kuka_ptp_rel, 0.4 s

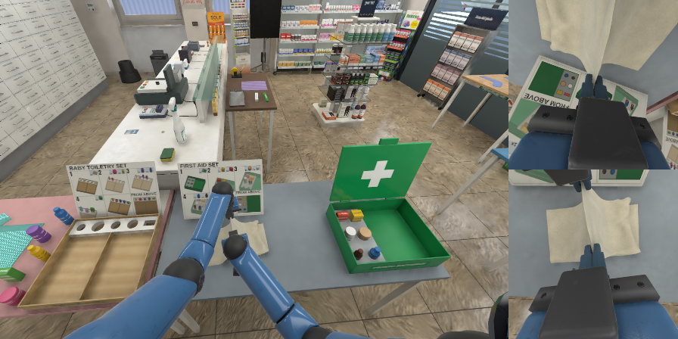R joints -36 9 91 -17 -71 26, 534 37 917, 55 5 -84, 18 -98 6, 4. L joints -15 35 56 -1 -79 -155, 663 61 916, 20 -4 -98, -17 98 -8, 6. Torso joints 777. Base. Camera 113 -7 1708, 73 -6 -68, -8 -100 0

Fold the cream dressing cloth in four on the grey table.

R: PTP_REL {A1 3.81, A2 4.48, A3 9.19, A4 3.92, A5 -19.20, A6 -20.15}
R: GRIP(5.5)
L: PTP_REL {A1 2.50, A2 1.91, A3 9.55, A4 7.31, A5 -15.10, A6 10.05}
L: GRIP(5.7)
